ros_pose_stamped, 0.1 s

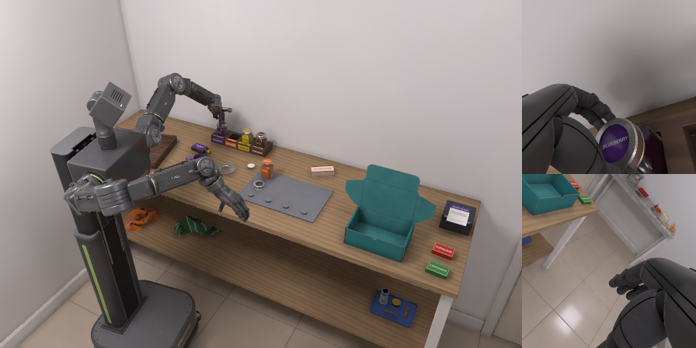R 575 -66 312, 0 0 -100, 100 0 0, 81, tips 13 -10 103, 18 89 104, 3 90 105, -11 90 102, -24 88 86. L 127 808 107, 0 0 -100, 30 -95 0, 47, tips 12 -9 104, 20 -69 105, 5 -69 105, -8 -33 51, -17 -33 47. Base. Camera 1091 -1155 1348, -29 76 -59, 94 34 -2
right_pose: {position: {x: 0.5750, y: -0.0656, z: 0.3116}, orientation: {x: -0.707, y: -0.707, z: 0.001, w: 0.000}}
right_gripper: {position: 0.0806}
right_thumb: {thumb_x: 0.0126, thumb_y: -0.0104, thumb_z: 0.1033}
right_index: {index_x: 0.0177, index_y: 0.0890, index_z: 0.1043}
right_middle: {middle_x: 0.0033, middle_y: 0.0896, middle_z: 0.1053}
right_ring: {ring_x: -0.0105, ring_y: 0.0899, ring_z: 0.1022}
right_little: {little_x: -0.0237, little_y: 0.0878, little_z: 0.0858}
left_pose: {position: {x: 0.1267, y: 0.8084, z: 0.1075}, orientation: {x: 0.988, y: 0.152, z: -0.002, w: 0.001}}
left_gripper: {position: 0.0472}
left_thumb: {thumb_x: 0.0124, thumb_y: -0.0093, thumb_z: 0.1044}
left_index: {index_x: 0.0201, index_y: -0.0695, index_z: 0.1051}
left_middle: {middle_x: 0.0047, middle_y: -0.0688, middle_z: 0.1049}
left_ring: {ring_x: -0.0080, ring_y: -0.0335, ring_z: 0.0512}
left_little: {little_x: -0.0173, little_y: -0.0329, little_z: 0.0465}
base: {forward: 0.0000, left: 0.0000, turn_left: 0.000}

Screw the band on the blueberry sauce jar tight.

right_pose: {position: {x: 0.5754, y: -0.0650, z: 0.3115}, orientation: {x: -0.707, y: -0.707, z: 0.001, w: 0.000}}
left_pose: {position: {x: 0.1262, y: 0.8083, z: 0.1081}, orientation: {x: 0.995, y: -0.104, z: -0.001, w: 0.000}}
left_gripper: {position: 0.0324}
left_thumb: {thumb_x: 0.0125, thumb_y: -0.0183, thumb_z: 0.1044}
left_index: {index_x: 0.0196, index_y: -0.0661, index_z: 0.1052}
left_middle: {middle_x: 0.0052, middle_y: -0.0643, middle_z: 0.1050}
left_ring: {ring_x: -0.0080, ring_y: -0.0335, ring_z: 0.0492}
left_little: {little_x: -0.0173, little_y: -0.0329, little_z: 0.0452}
